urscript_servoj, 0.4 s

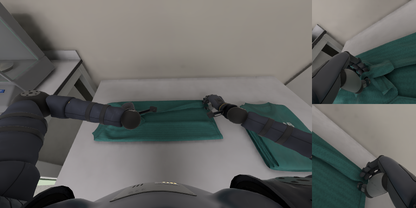R joints 12 75 -38 120 8 -37 70, 515 -337 25, 37 3 -93, 93 7 37, 16, tips 16 31 124, 21 62 125, 4 63 125, -13 65 123, -29 66 110. L joints 78 31 -107 126 27 -104 120, 460 117 36, 17 7 -98, -91 -36 -18, 17, tips 15 -32 124, 21 -64 126, 4 -64 126, -13 -64 123, -29 -67 110. Torso joints 563. Base. Head -3 52. Camera 126 -4 548, 62 -3 -78, -5 -100 0
servoj([0.2087, 1.3092, -0.6671, 2.0897, 0.1395, -0.6411, 1.2189]) # right
rq_move(213) # right
set_thumb([0.016, 0.031, 0.124]) # right
set_index([0.021, 0.062, 0.125]) # right
set_middle([0.004, 0.063, 0.125]) # right
set_ring([-0.013, 0.065, 0.123]) # right
set_little([-0.029, 0.066, 0.110]) # right
servoj([1.3679, 0.5461, -1.8618, 2.2071, 0.4780, -1.8075, 2.0941]) # left
rq_move(210) # left
set_thumb([0.015, -0.032, 0.124]) # left
set_index([0.021, -0.064, 0.126]) # left
set_middle([0.004, -0.064, 0.126]) # left
set_ring([-0.013, -0.064, 0.123]) # left
set_little([-0.029, -0.067, 0.110]) # left
set_torso([0.563])
set_base([0.000, 0.000, 0.0000])
set_head([-0.0505, 0.8999])

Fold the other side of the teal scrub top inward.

servoj([0.4198, 1.3077, -0.7596, 2.0829, 0.5929, -0.8229, 0.9102]) # right
rq_move(166) # right
set_thumb([0.015, 0.023, 0.124]) # right
set_index([0.021, 0.070, 0.125]) # right
set_middle([0.004, 0.071, 0.125]) # right
set_ring([-0.012, 0.070, 0.122]) # right
set_little([-0.028, 0.072, 0.109]) # right
servoj([1.3667, 0.5828, -1.7359, 2.1773, 0.7197, -1.7108, 2.0029]) # left
rq_move(166) # left
set_thumb([0.015, -0.022, 0.124]) # left
set_index([0.021, -0.070, 0.125]) # left
set_middle([0.004, -0.071, 0.125]) # left
set_ring([-0.013, -0.070, 0.121]) # left
set_little([-0.028, -0.072, 0.109]) # left
set_base([0.000, 0.000, -0.0001])
set_head([-0.0524, 0.8996])
